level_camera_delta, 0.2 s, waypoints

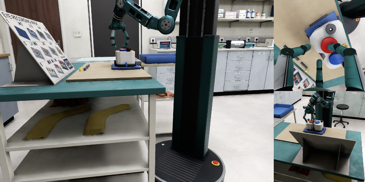R -116 18 1132, 0 100 0, 62 0 -79, 56, tips 0 -36 152, 31 18 152, -31 18 152. Base. Camera 1014, 0 26 97, 100 1 0

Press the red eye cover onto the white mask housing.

R500509500499500500501t500500500i500500500m500500500 B500500500
